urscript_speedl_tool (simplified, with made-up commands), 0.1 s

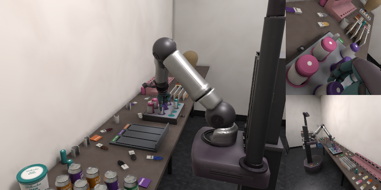R 102 558 1359, 1 100 -1, 21 0 98, 32, tips 15 22 124, 24 69 125, 7 69 124, -10 43 56, -22 42 51. Base. Camera 642, -1 33 94, 100 3 0

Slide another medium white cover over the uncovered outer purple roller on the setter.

speedl(in_tool([0.002, 0.001, -0.023, 0.00, 0.00, 0.00]), a=5)
rq_move(206)
set_thumb([-0.010, -0.090, 0.020])
set_index([0.005, 0.045, 0.010])
set_middle([0.007, 0.045, 0.012])
set_ring([0.000, 0.000, 0.000])
set_little([0.000, 0.000, 0.000])
set_base([0.000, 0.000, 0.00])
